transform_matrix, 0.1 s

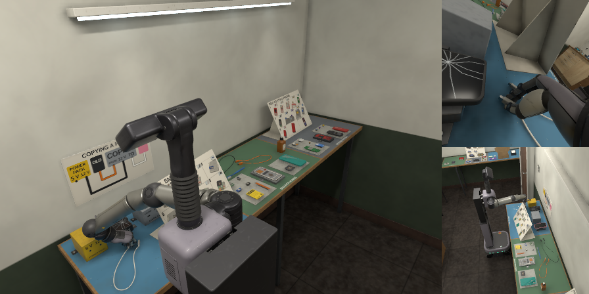R 521 -14 16, 25 -19 -95, -60 -80 0, 4, tips 13 29 104, 20 45 106, 6 47 105, -8 34 54. Base. Camera -444 366 917, 63 -64 -44, -73 -69 -5
matrix: 0.758 -0.603 0.249 0.521 -0.574 -0.798 -0.185 -0.014 0.310 -0.002 -0.951 0.016; gripper: 0.004; thumb: 0.013 0.029 0.104; index: 0.020 0.045 0.106; middle: 0.006 0.047 0.105; ring: -0.008 0.034 0.054
base: 0.000 0.000 0.000

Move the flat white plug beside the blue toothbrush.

gripper: 0.000; thumb: 0.014 0.039 0.101; index: 0.019 0.038 0.104; middle: 0.005 0.041 0.102; ring: -0.008 0.034 0.052
